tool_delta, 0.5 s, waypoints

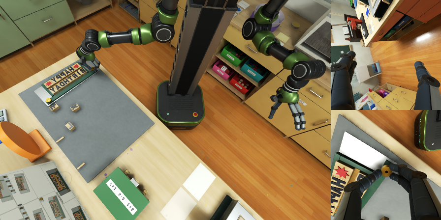R -360 824 631, 0 100 0, 100 0 -8, 15, tips 0 -17 145, 12 16 146, -12 15 146. L 605 618 250, 15 62 -77, -11 78 61, 126, tips 0 75 145, 12 -74 147, -12 -74 147. Base. Camera 869, 10 91 41, 99 -10 0

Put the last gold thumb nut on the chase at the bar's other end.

R500500503500499501486t500507497i500493497m500494498 L499500501500499500500i500500500m500500500 B500500500
